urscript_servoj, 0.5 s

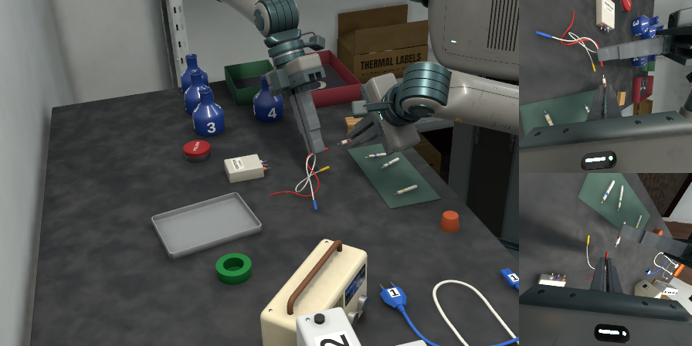R joints 102 48 -100 111 -83 56 -99, 629 -139 875, 24 46 -86, 27 82 51, 4. L joints 78 20 -70 87 117 -76 -146, 568 -86 880, -35 -65 -67, -32 -59 74, 6. Torso joints 539. Camera 1548 442 1488, -67 -53 -52, -58 81 -7
servoj([1.7840, 0.8394, -1.7384, 1.9358, -1.4460, 0.9697, -1.7212]) # right
rq_move(247) # right
servoj([1.3595, 0.3575, -1.2250, 1.5106, 2.0336, -1.3303, -2.5461]) # left
rq_move(243) # left
set_torso([0.539])

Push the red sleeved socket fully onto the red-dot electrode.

servoj([1.7689, 0.9036, -1.7240, 2.0183, -1.4850, 0.8966, -1.5378]) # right
rq_move(255) # right
servoj([1.3557, 0.3413, -1.2265, 1.5258, 2.0208, -1.3114, -2.5201]) # left
rq_move(255) # left
